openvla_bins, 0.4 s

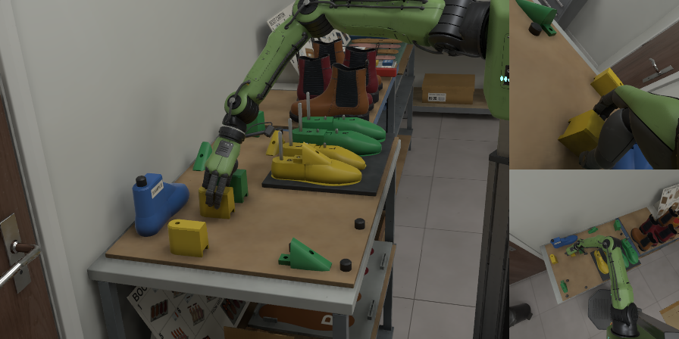R -85 65 1551, -19 86 47, -31 41 -86, 54, tips 15 13 124, 24 82 125, 6 82 125, -10 40 66. Base. Camera 746, -7 -91 -41

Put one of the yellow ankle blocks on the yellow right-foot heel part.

128 128 128 128 128 128 109 128 133 128 128 122 128 128 122 128 128 128 128 128 128 128
